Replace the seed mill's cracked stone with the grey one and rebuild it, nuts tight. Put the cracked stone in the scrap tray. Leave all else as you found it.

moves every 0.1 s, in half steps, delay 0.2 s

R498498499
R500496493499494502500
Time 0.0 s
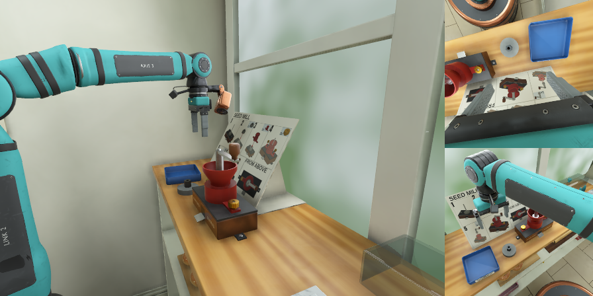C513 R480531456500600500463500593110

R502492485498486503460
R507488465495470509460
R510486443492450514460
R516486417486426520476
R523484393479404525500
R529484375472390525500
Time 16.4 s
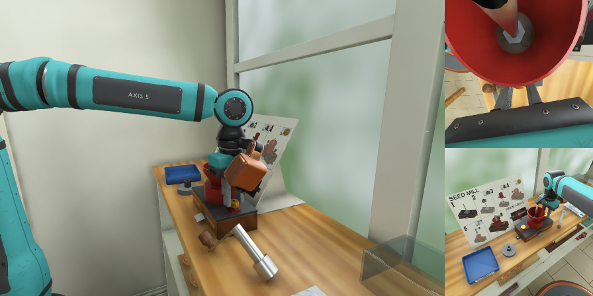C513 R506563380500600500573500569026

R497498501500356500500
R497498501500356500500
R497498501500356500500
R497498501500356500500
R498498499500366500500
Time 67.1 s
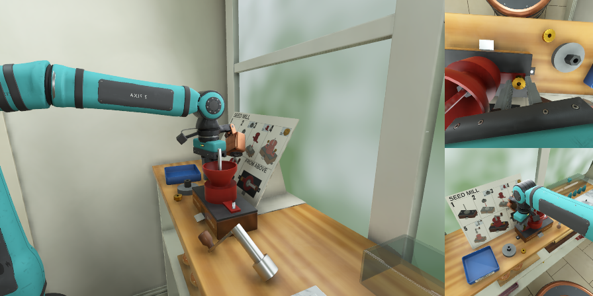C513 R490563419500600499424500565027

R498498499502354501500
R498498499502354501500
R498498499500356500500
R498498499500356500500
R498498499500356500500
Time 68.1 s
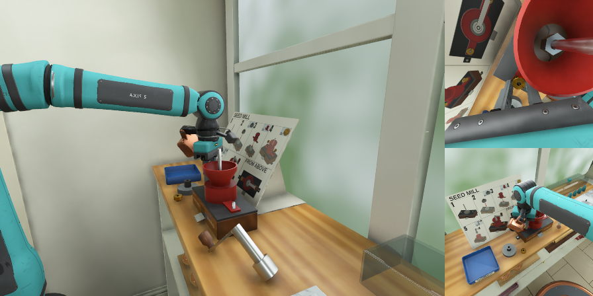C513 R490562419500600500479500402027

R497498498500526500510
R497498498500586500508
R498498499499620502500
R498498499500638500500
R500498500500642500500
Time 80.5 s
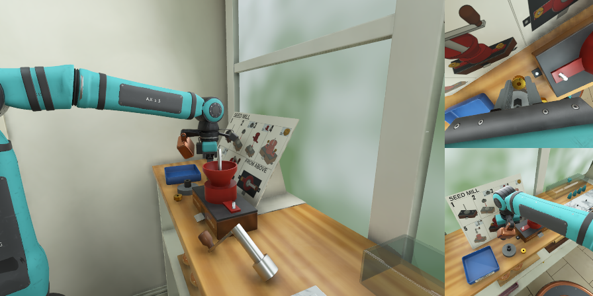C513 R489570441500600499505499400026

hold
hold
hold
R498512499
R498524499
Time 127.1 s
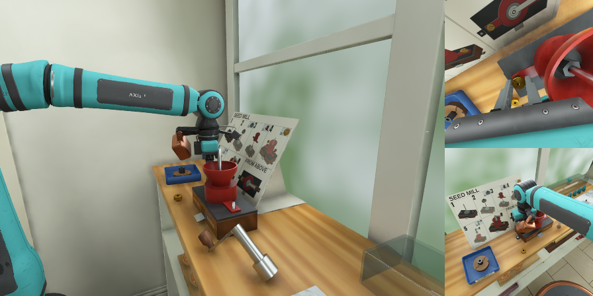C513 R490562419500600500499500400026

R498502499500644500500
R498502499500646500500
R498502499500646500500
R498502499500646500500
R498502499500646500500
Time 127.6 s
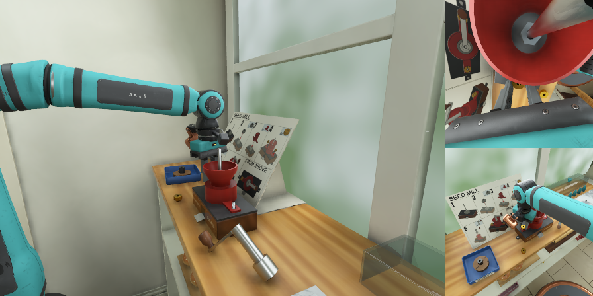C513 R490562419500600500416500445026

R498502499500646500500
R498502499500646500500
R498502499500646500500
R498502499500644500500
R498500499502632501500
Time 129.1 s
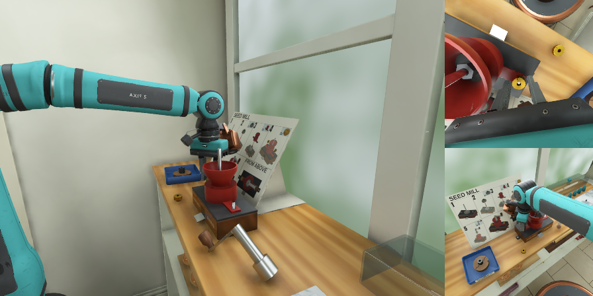C513 R490562419500600500404500529035

R498498499500354500500
R498498499500354500500
R498498499500356500500
R498498499500356500500
R498498499500358500500
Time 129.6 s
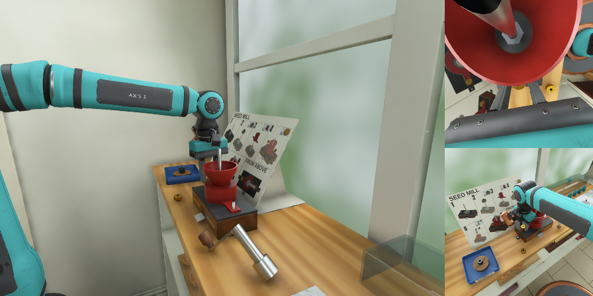C513 R490563419501600500427501432035

R498498499500368500500
R498498499500392500500
R498498499499458502500
R498498499499528502480
R498498499500588500500
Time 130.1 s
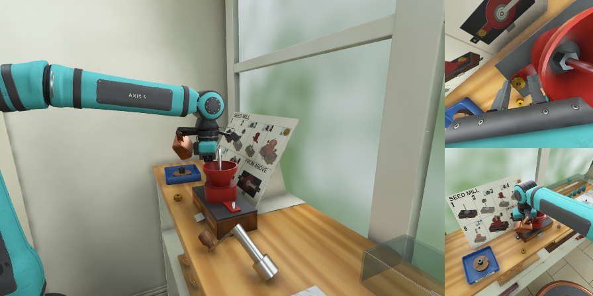C513 R490563419500600501509501400035

R498498499500622500500
R498498499500638500500
R498498499500644500500
R498498499500644500500
R498498499500644500500
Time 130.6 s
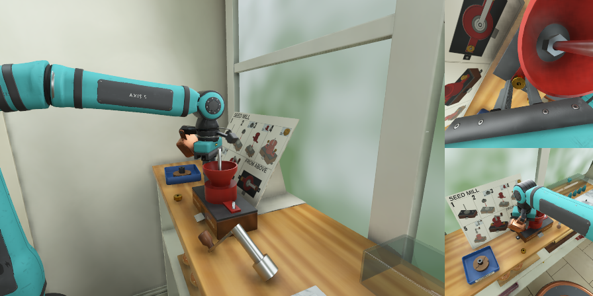C513 R490563419500600500445500416027

R498498499500644500500
R497498498499646502500
R497498498499646502500
R497498498499646502500
R497498498499644502500
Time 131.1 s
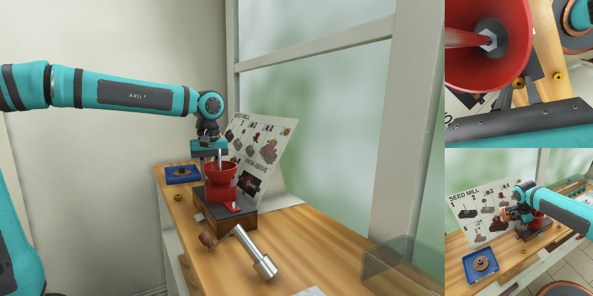C513 R490563419500600500400500505027

R497498498499642502500
R497498498500630500500
R497498498500608500500
R497498498500542500500
R497498498500474500510
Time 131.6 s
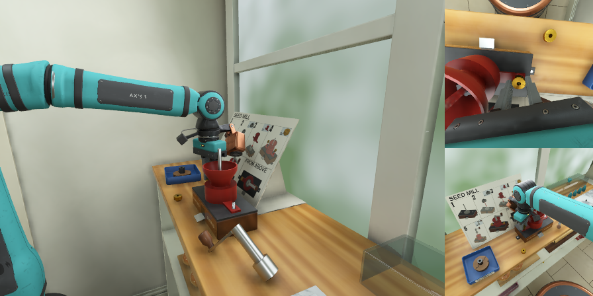C513 R490563419501600500450500587027

R497498498500412500508
R497498498499378502500
R498498499499362502500
R498498499500356500500
R498498499502356501500
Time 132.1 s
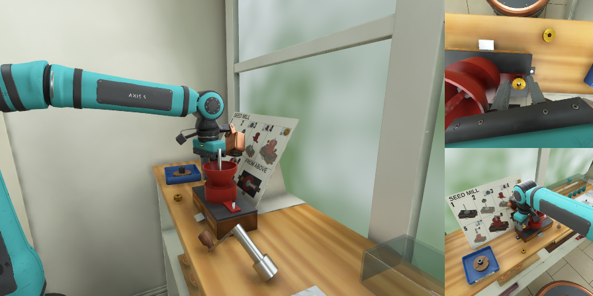C513 R490563419500600500424500565035

R498498499502356501500
R498498499500356500500
R498498499500354500500
R498498499500354500500
R498498499500356500500
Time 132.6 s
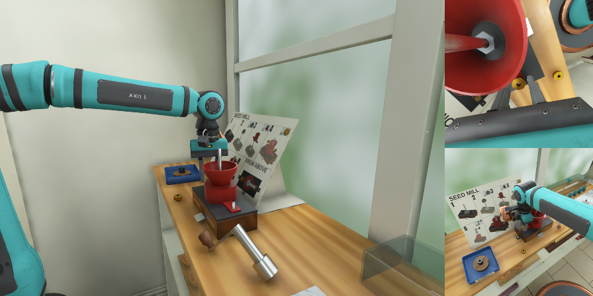C513 R490563419500600500405500468035

R498498499500356500500
R498498499500358500500
R498498499500368500500
R498498499500388500500
R498498499500426500500
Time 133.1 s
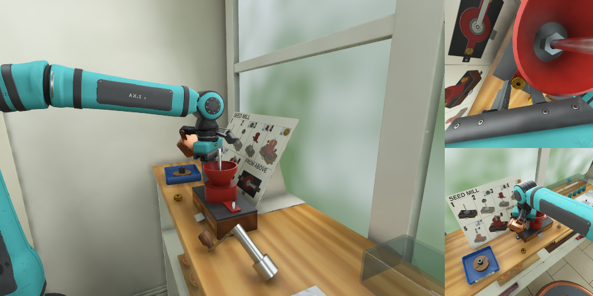C513 R490563419500600500479500402035

R498498499500462500500
hold
hold
hold
hold
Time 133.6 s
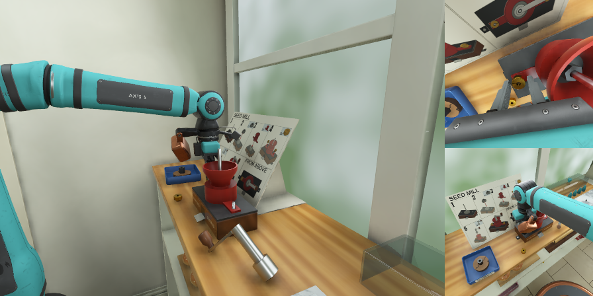C513 R490563419500600500521500402035

R498498499500532500480
R498498499500566500500
R498498499500604500500
R498498499500626500500
R498498499500638500500
R498498499500642500500
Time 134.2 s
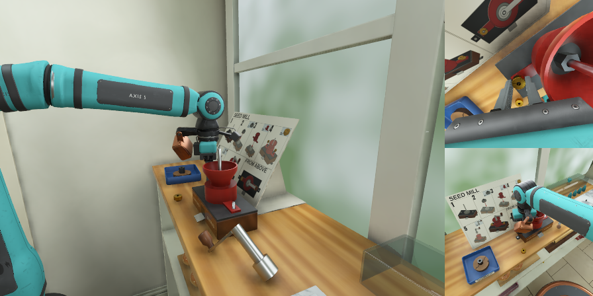C513 R490563419500600500482500402026

R498498499500644500500
R498498499500646500500
R498498499500646500500
R497498498500644500500
R497498498500644500500
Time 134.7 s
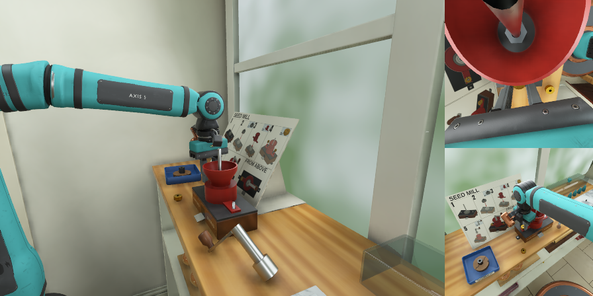C513 R490563419500600500407500464026

R497498498500644500500
R497498498502646501500
R497498498502644501500
R497498498502632501500
R497498498499606502500
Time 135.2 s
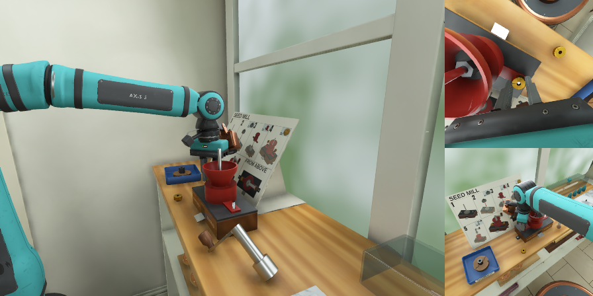C513 R490563419501600500422500563026

R497498498499542502500
R497498498499474502510
R497498498500414500509
R497498498500378500500
R498498499500362500500
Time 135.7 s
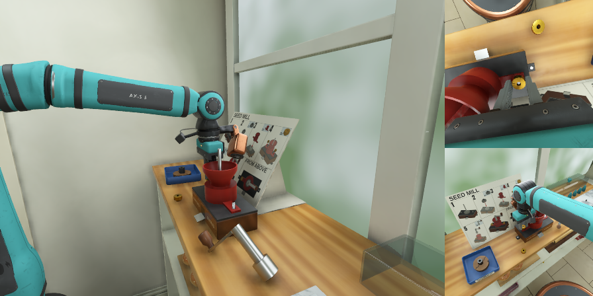C513 R490563419500600500453500588036

R498498499500356500500
R498498499500356500500
R498498499500354500500
R498498499500354500500
R498498499500354500500
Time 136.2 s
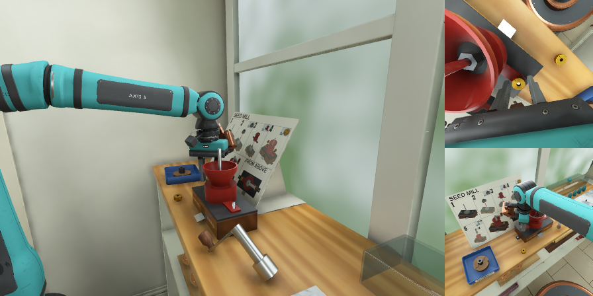C513 R490563419501600500400501509035

R498498499500356500500
R498498499499356502500
R498498499499356502500
R500498500500358500500
R498498499500370500500
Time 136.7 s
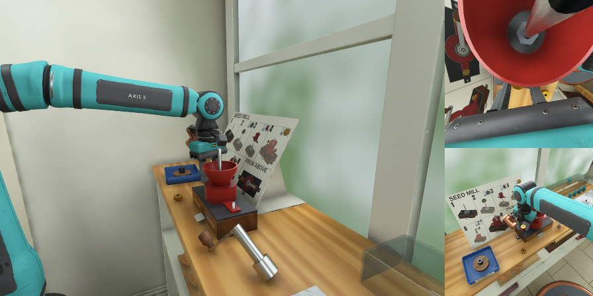C513 R489563419500600500442500419035

R498498499500394500500
R498498499500458500500
R498498499500526500480
R498498499500586500500
R498498499500620500500
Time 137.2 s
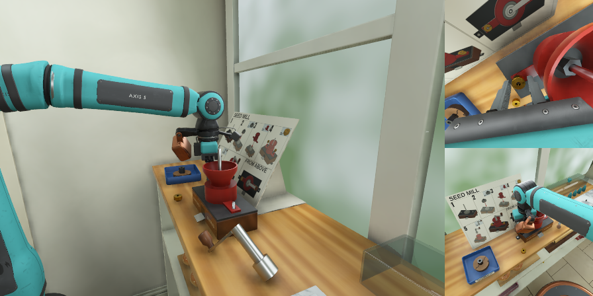C513 R490563419500600500509500400033

R498498499500638500500
R498498499500644500500
R498498499500646500500
R498498499500644500500
R498498499500644500500
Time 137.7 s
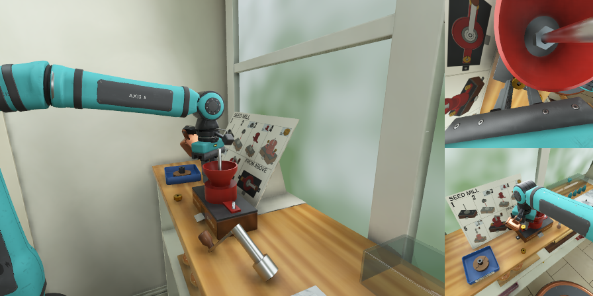C513 R490563419500600500429500429027

R497498498500644500500
R497498498500646500500
R497498498502646501500
R497498498502646501500
R497498498500642500500
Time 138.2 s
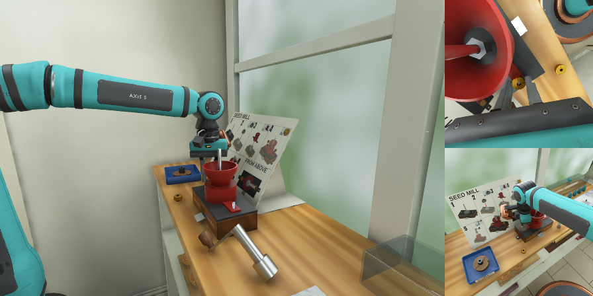C513 R490563419501600500403501526027

R497498498499630502500
R497498498499606502500
R497498498499542502500
R497498498500474500510
R497498498500414500508
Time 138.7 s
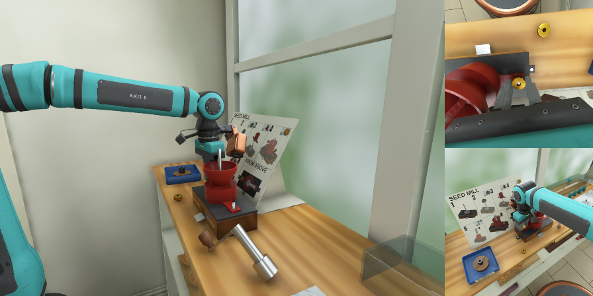C513 R490563419501600500461500592027

R497498498500378500500
R498498499499362502500
R498498499499356502500
R498498499500356500500
R498498499502356501500
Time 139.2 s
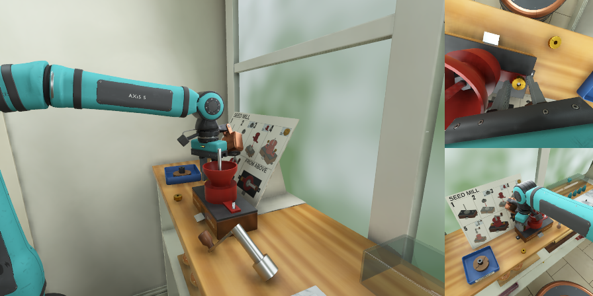C513 R490563419500600500413500549035

R498498499502356501500
R498498499500354500500
R498498499500354500500
R498496499500354500500
R498498499500356500500
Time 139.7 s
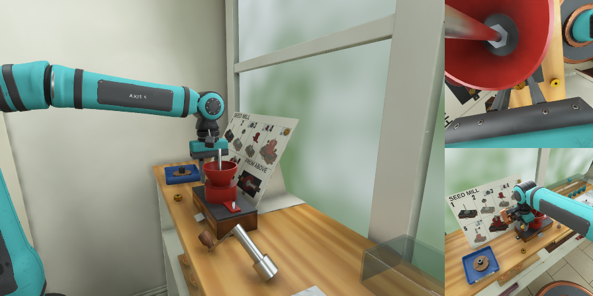C513 R490563419500600500414500449035

R498498499500358500500
R498498499500370500500
R498498499500394500500
R500498500500458500500
R498498499500526500480
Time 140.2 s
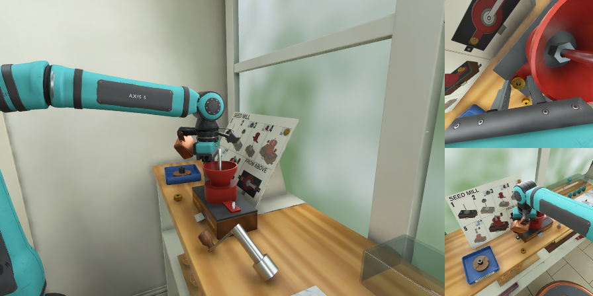C513 R489563419500600500496500400035

R498498499500586500500
R498498499500622500500
R498498499500638500500
R498498499500644500500
R498498499500644500500
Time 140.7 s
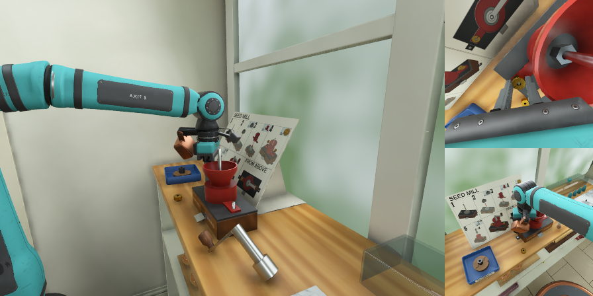C513 R490563419500600500464500407027

R498498499500646500500
R498498499500646500500
R497498498500644500500
R497498498500644500500
R497498498500644500500
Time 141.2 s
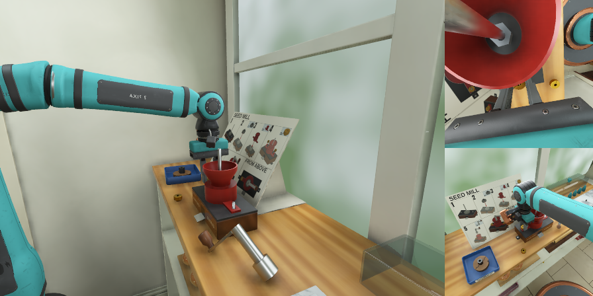C513 R490563419500600500401500485027

R497498498502646501500
R497498498502642501500
R497498498502632501500
R497498498499612502500
R497498498499576502500
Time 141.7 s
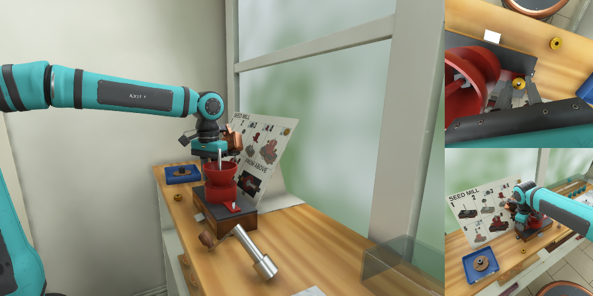C513 R490563419501600500436500577027

hold
hold
hold
hold
hold
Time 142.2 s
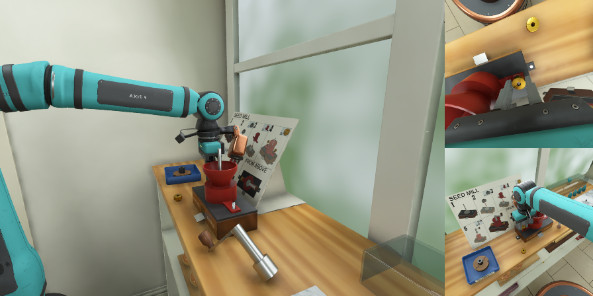C513 R490563419501600500473500596027

R498498499500500500500
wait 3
R498498499500466500510
R497498498500432500508
R497498498500396500500
R497498498500374500500
